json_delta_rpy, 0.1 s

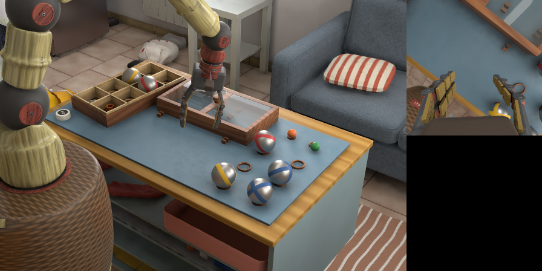R 538 -137 130, -10 15 -98, 59 -79 -17, 85. Base. Camera -671 -1022 1045, 68 49 -54, 58 -81 0

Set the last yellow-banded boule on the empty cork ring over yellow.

{"arm": {"position": {"x": -11.2, "y": -21.3, "z": -1.1}}}
